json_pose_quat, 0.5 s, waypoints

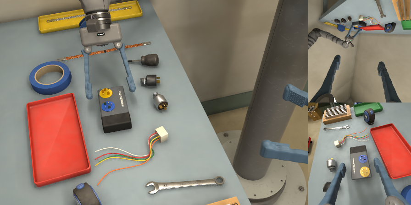R 554 -73 56, 17 63 -76, 96 -27 0, 94. L 382 298 235, 54 -84 -7, 84 54 2, 124. Camera 731 523 685, -30 -60 -74, -88 47 -2
{"right": {"position": [0.554, -0.073, 0.056], "rotation": [0.212, -0.746, -0.568, -0.277], "gripper": 0.094}, "left": {"position": [0.382, 0.298, 0.235], "rotation": [0.602, 0.354, 0.640, -0.321], "gripper": 0.124}}

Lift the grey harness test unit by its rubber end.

{"right": {"position": [0.557, -0.060, 0.023], "rotation": [0.210, -0.745, -0.568, -0.279]}}
